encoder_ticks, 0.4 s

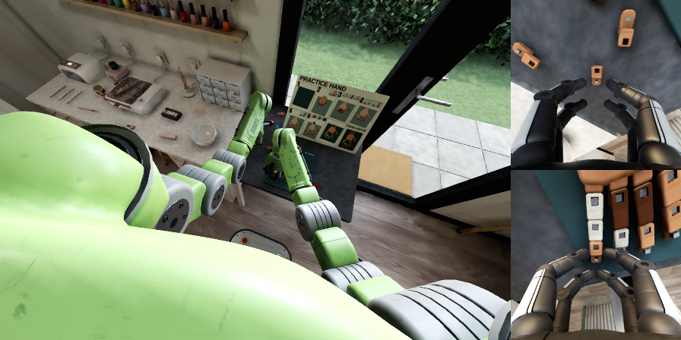R joints -34 7 47 35 147 116 -78, 452 79 33, -14 4 -99, -29 -96 1, 18, tips 19 -16 146, 18 18 146, -18 8 147, -18 -8 147. L joints 2 31 6 60 129 127 173, 583 241 49, -9 10 -99, -76 -65 0, 27, tips 18 21 147, 18 -21 147, -18 -21 146, -18 21 146. Torso joints 732. Base. Camera 92 25 798, 41 17 -90, 38 -93 0
1667,2131,2581,2449,3723,3370,1158,18,19,-16,146,18,18,146,-18,8,147,-18,-8,147,2068,2398,2119,2726,3514,3488,4014,27,18,21,147,18,-21,147,-18,-21,146,-18,21,146,732,0,0,2048

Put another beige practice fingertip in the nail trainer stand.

1667,2132,2581,2449,3723,3370,1158,24,19,-19,146,18,21,146,-18,19,147,-18,-19,147,2068,2398,2119,2726,3514,3488,4014,27,18,22,147,18,-21,147,-18,-21,146,-18,21,146,732,0,0,2048
